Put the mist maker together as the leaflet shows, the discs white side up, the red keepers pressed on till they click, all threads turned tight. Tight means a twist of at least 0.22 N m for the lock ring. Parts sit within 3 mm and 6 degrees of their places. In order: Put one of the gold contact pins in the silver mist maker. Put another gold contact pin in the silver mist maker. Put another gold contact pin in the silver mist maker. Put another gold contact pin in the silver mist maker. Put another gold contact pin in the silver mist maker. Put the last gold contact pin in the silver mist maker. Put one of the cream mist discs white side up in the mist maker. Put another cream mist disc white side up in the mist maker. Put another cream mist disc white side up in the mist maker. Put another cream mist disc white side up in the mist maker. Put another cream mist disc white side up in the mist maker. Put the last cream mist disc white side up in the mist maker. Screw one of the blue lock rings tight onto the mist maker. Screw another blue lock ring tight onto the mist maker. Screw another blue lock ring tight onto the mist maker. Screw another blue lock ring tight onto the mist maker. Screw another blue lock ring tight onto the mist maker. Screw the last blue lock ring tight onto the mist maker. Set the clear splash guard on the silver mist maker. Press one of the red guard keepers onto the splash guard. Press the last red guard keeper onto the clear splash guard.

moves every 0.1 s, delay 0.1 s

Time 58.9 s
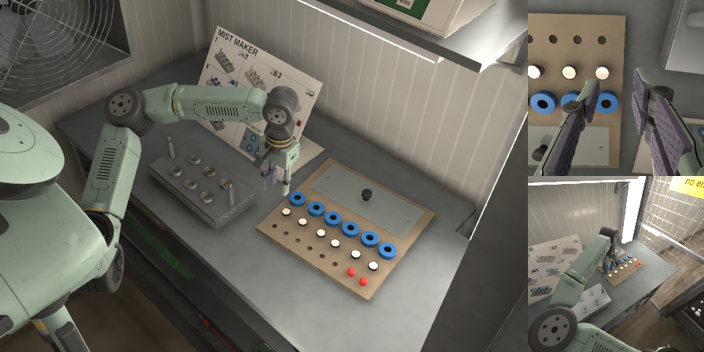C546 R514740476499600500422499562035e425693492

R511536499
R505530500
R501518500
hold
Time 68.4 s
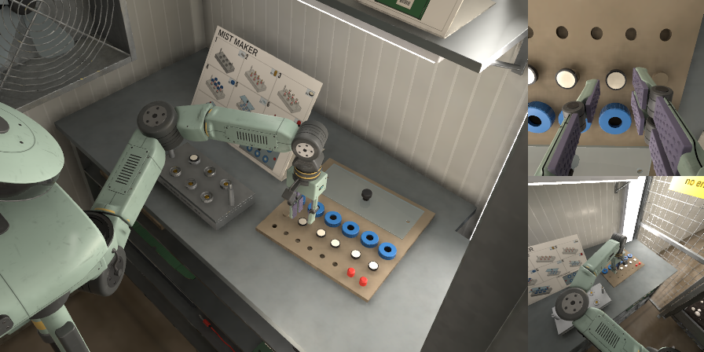C546 R529754467500600500422500562034e442703491

R499509500
R500507500
R500505500
R500503500
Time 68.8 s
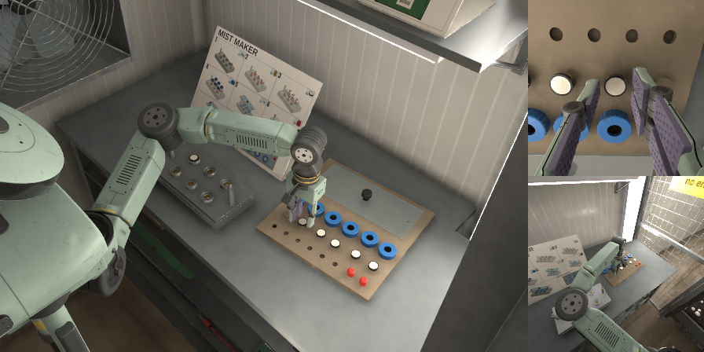C546 R529758467500600500422500562034e442704492

hold
R500501500
R500500500500500500484
hold
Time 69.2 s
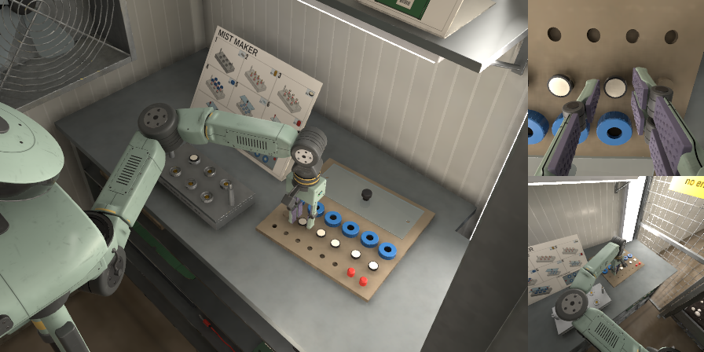C546 R529759467500600500422500562034e442705492

R500500500
hold
hold
hold
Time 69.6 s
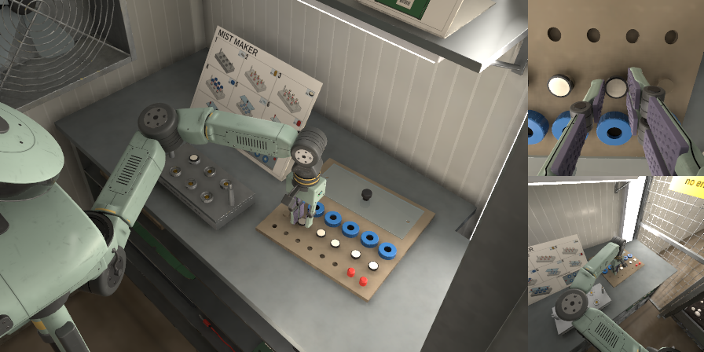C546 R529759467500600500422500562023e442705492

R500500500500500500494
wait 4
R500492500
R499482500
R494469503
R487462506
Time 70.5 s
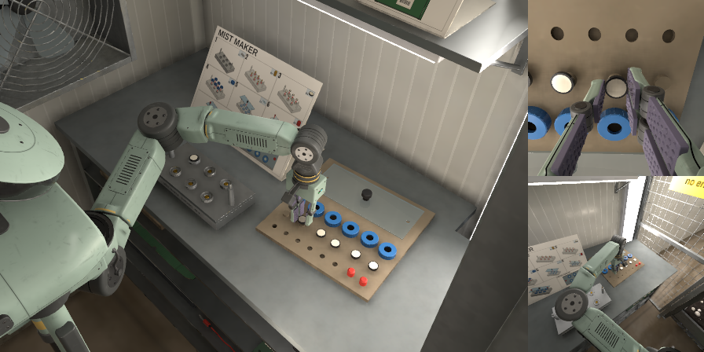C546 R529756467500600500422500562023e442703492

R477460511
R467463515
R457469520
R450474525
